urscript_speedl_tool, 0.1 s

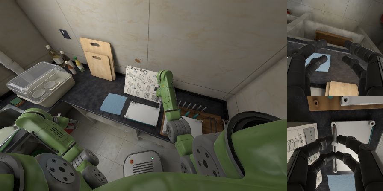R 132 659 430, 1 100 0, -29 0 -96, 7, tips 18 -12 147, 18 10 147, -18 6 145, -18 -6 145. L -487 653 218, 3 97 22, -99 0 11, 32, tips 18 24 146, 18 -24 147, -18 -24 147, -18 24 147. Base. Camera 858, 0 81 58, 100 0 0

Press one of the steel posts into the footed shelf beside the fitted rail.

speedl(in_tool([-0.243, 0.131, -0.017, 0.00, 0.00, 0.00]), a=5) # right
rq_move(255) # right
set_thumb([0.000, 0.000, 0.000]) # right
set_index([0.000, 0.000, 0.000]) # right
set_middle([0.000, 0.000, 0.000]) # right
set_ring([0.000, 0.000, 0.000]) # right
speedl(in_tool([0.000, 0.000, 0.000, 0.00, 0.00, 0.00]), a=5) # left
rq_move(191) # left
set_thumb([0.000, 0.000, 0.000]) # left
set_index([0.000, 0.000, 0.000]) # left
set_middle([0.000, 0.000, 0.000]) # left
set_ring([0.000, 0.000, 0.000]) # left
set_base([0.000, 0.000, 0.00])
